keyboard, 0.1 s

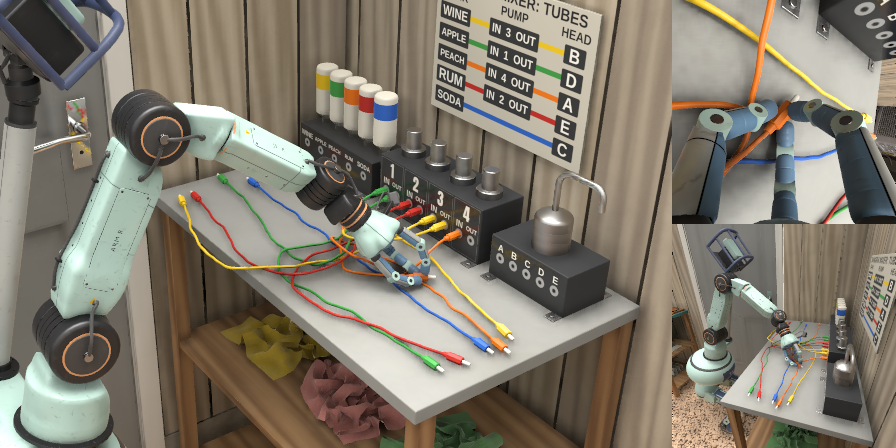R 165 954 1570, 72 69 -7, 26 -36 -90, 12, tips 0 -16 147, 11 6 146, -12 8 147. Base. Camera 975, 1 48 88, 100 -1 0

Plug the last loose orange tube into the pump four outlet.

> x12 thumb 0 1 0 middle 1 0 0
